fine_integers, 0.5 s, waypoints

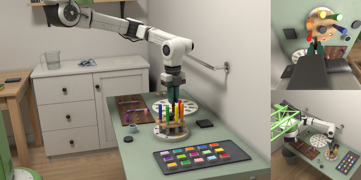R 755 -137 902, 1 0 -100, -99 -17 0, 13. Base. Camera 402 -1222 1334, 16 93 -32, 98 -19 -5
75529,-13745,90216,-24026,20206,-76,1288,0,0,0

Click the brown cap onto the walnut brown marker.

75503,-13745,90261,-24018,20198,-109,2443,-3,2,0
